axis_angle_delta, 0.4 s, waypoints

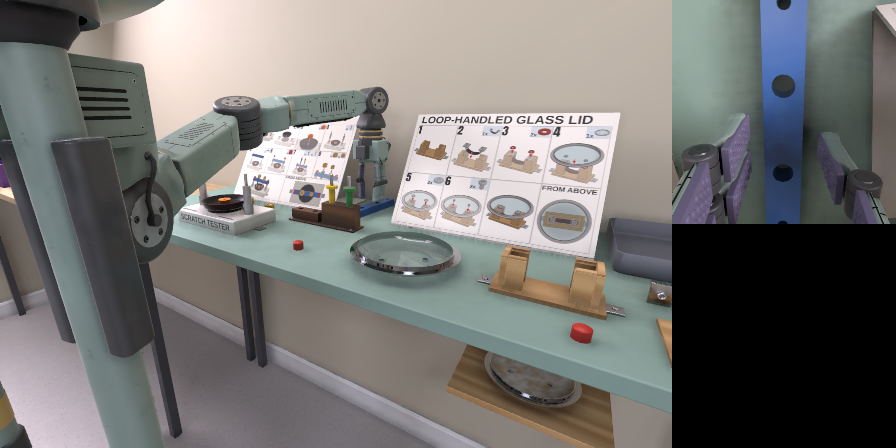R 861 -172 55, 0 0 -100, 36 93 0, 46. Base. Camera -67 -413 274, 89 33 -31, 34 -94 -2

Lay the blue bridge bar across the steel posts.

position: -0.1 -0.1 -3.0; rotation: 0.93 -0.37 0.00 0.2
base: 0.0 0.0 0.0
